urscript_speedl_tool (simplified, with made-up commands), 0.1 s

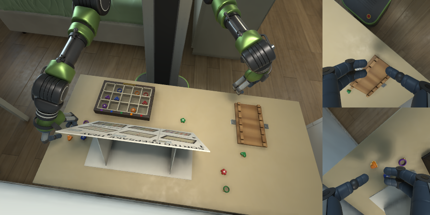R -354 674 249, 1 100 1, 64 -1 77, 30, tips 0 -24 130, 12 23 131, -12 23 131. L 375 620 435, 0 100 0, 90 0 44, 36, tips 0 27 130, 12 -26 131, -12 -26 131. Base. Camera 730, 3 88 48, 100 -3 0

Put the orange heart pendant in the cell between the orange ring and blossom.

right: speedl(in_tool([0.000, 0.000, 0.024, 0.00, 0.00, 0.00]), a=5)
right: rq_move(195)
right: set_thumb([0.000, 0.000, 0.000])
right: set_index([0.000, 0.000, 0.000])
right: set_middle([0.000, 0.000, 0.000])
left: speedl(in_tool([0.000, 0.000, 0.000, 0.00, 0.00, 0.00]), a=5)
left: rq_move(182)
left: set_thumb([0.000, 0.000, 0.000])
left: set_index([0.000, 0.000, 0.000])
left: set_middle([0.000, 0.000, 0.000])
set_base([0.000, 0.000, 0.00])
